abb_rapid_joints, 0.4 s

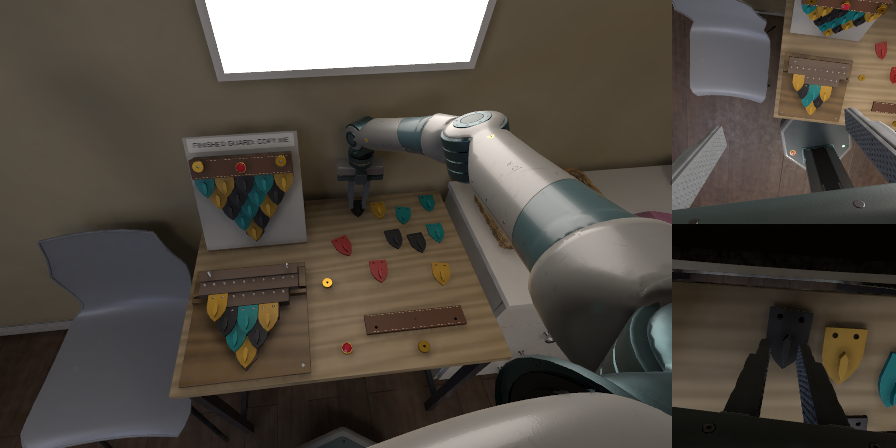R joints 73 27 -105 45 -85 64 -142, 750 -348 34, 0 0 -100, -34 -94 0, 28. L joints 143 20 -124 71 -42 98 -141, 611 169 690, 0 0 -100, 0 -100 0, 128. Torso joints 828. Base. Head -21 50. Camera 129 -29 768, 59 -24 -77, -37 -93 0
T_ROB_R: MoveAbsJ [73.5,27.4,-104.9,44.6,-84.8,63.6,-142.0], vmax, fine, tool0;
T_ROB_R: g_MoveTo 27.9;
T_ROB_L: MoveAbsJ [142.8,20.0,-123.9,70.8,-41.5,98.0,-140.9], vmax, fine, tool0;
T_ROB_L: g_MoveTo 128.0;
Set_torso [827.8];
Set_base [0.0,0.0,0.0];
Set_head [-21.5,50.0];

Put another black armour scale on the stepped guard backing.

T_ROB_R: MoveAbsJ [72.0,26.1,-104.5,41.3,-84.2,63.1,-143.4], vmax, fine, tool0;
Set_base [0.1,0.0,0.0];
